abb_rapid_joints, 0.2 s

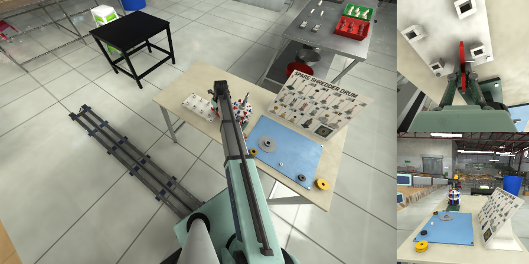R joints -62 86 150 150 0 -86 149, 410 666 23, 0 0 -100, 100 4 0, 7. Torso joints 668. Base. Camera -10 226 783, 26 42 -87, 85 -53 0
MoveAbsJ [-61.6,86.2,149.7,149.7,-0.1,-86.5,149.2], vmax, fine, tool0;
g_MoveTo 7.0;
Set_torso [668.4];
Set_base [0.0,0.0,0.0];

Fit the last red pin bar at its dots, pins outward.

MoveAbsJ [-62.1,88.1,143.7,143.7,-0.2,-88.3,146.7], vmax, fine, tool0;
g_MoveTo 0.3;
